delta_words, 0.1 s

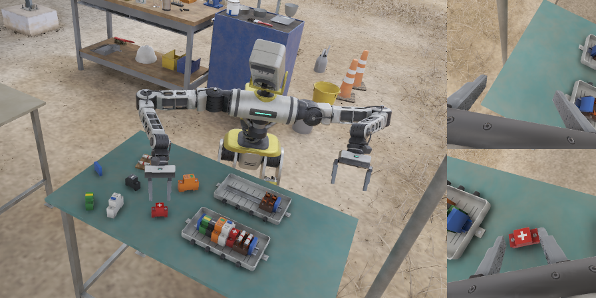R -119 990 1049, 10 77 -63, -99 0 -16, 54. L 587 881 1096, -13 77 -63, -98 0 20, 110. Base. Camera 1067, 7 58 81, 99 -12 0

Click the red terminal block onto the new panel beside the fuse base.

R right 2 down 20 near 7 tipaway 0 close 10 L right 0 B500500500
